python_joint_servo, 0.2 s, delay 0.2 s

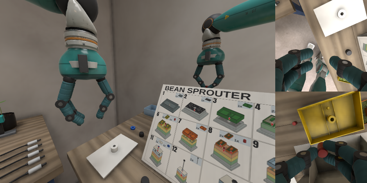R joints 99 52 -72 56 -86 98 -19, 606 -275 259, -3 -3 -100, -71 -70 4, 7, tips 0 -13 145, 12 11 146, -12 11 146. L joints 117 61 -99 116 -75 70 13, 404 130 212, 0 0 -100, 48 -88 0, 25, tips 0 22 145, 12 -21 147, -12 -21 146. Torso joints 468. Base. Camera 201 4 313, 98 5 -20, 5 -100 0
right.servo_j([1.733, 0.903, -1.255, 0.980, -1.508, 1.709, -0.329])
right.gripper.move(0.007)
right.move_thumb(0.000, -0.013, 0.145)
right.move_index(0.012, 0.011, 0.146)
right.move_middle(-0.012, 0.011, 0.146)
left.servo_j([2.039, 1.061, -1.735, 2.032, -1.308, 1.224, 0.220])
left.gripper.move(0.025)
left.move_thumb(0.000, 0.022, 0.145)
left.move_index(0.012, -0.021, 0.147)
left.move_middle(-0.012, -0.021, 0.146)
torso.move(0.468)
base.move(0.000, 0.000, 0.000)

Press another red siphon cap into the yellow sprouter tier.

right.servo_j([1.647, 0.855, -1.278, 0.734, -1.548, 1.608, -0.557])
right.gripper.move(0.000)
right.move_thumb(0.000, -0.005, 0.142)
right.move_index(0.012, 0.004, 0.143)
right.move_middle(-0.012, 0.004, 0.144)
left.gripper.move(0.026)
